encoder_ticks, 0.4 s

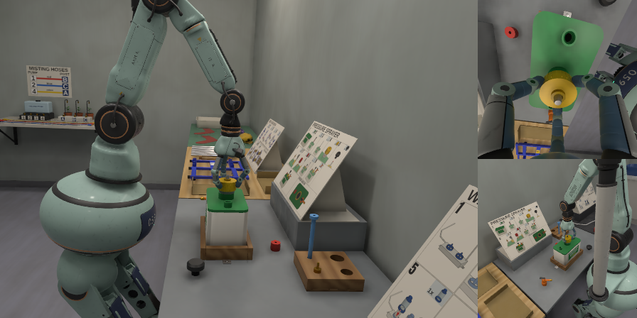R joints -3 5 136 1 31 -168, 302 22 952, -1 1 -100, -99 16 2, 50, tips 0 -31 146, 29 17 146, -29 17 146. Torso joints 279. Base. Camera 364 -1064 1278, -3 97 -22, 100 4 5
2009,2109,3599,2056,2406,139,50,0,-31,146,29,17,146,-29,17,146,279,0,0,2048

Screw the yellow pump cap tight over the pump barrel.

2008,2140,3607,2057,2364,139,35,0,-3,132,-8,-5,123,9,-4,122,279,0,0,2048
